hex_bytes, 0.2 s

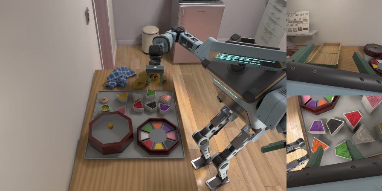R 73 852 1042, -3 81 -58, -99 3 10, 64. L 412 582 347, -97 7 -21, -18 30 94, 110. Base. Camera 970, 0 67 74, 100 0 0

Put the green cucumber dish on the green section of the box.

6A98958977806DA8476A3800800800800800800000800800800
